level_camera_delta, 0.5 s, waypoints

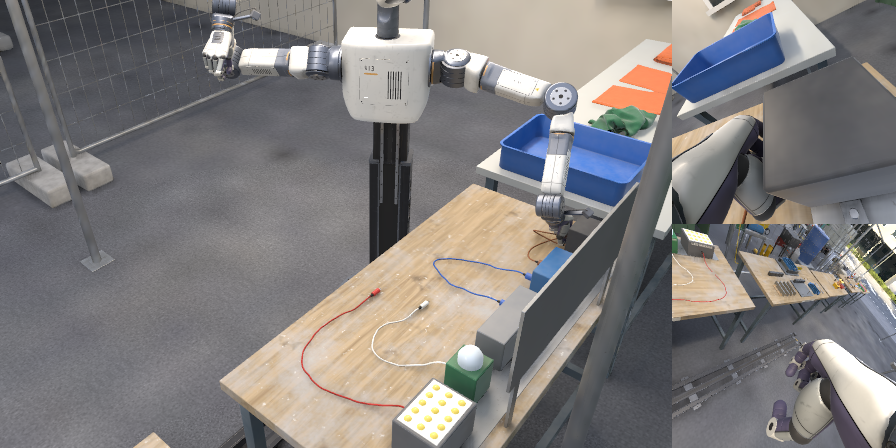R -360 692 1777, 0 100 0, -20 0 -98, 20, tips 17 22 106, 17 71 108, 6 44 75, -10 40 66, -22 39 59. L 695 1186 1550, 18 98 -11, -49 0 -87, 2, tips 12 -37 103, 18 -63 109, 6 -45 62, -10 -43 56, -22 -42 51. Base. Camera 1221, -2 57 82, 100 3 0

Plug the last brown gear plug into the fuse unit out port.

R500500498500500500500t500500500i500500500m500500500r500500500l500500500 L496500500499511500498t509479487i507528479m500501501r500501500l501501501 B500500500
